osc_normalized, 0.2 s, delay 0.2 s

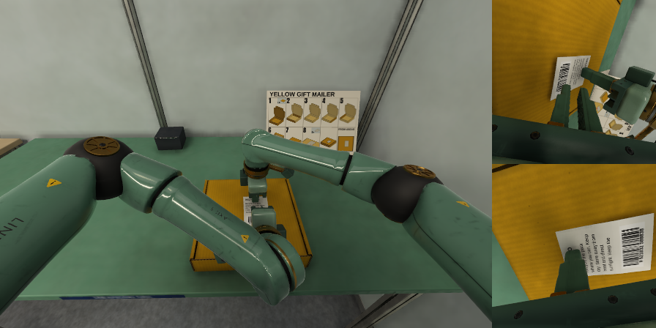R 584 -29 77, 10 0 -100, -99 -4 -10, 0. L 477 -33 114, 82 3 -57, 57 2 82, 12. Base. Head 0 38. Camera 176 0 527, 79 0 -61, 0 -100 0

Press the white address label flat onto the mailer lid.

[0.000, 0.000, 0.000, 0.000, 0.000, 0.000, 1.00, -0.035, 0.120, 0.092, 0.000, 0.000, 0.000, 0.54, 0.000, 0.000, 0.000, 0.000, 0.000]
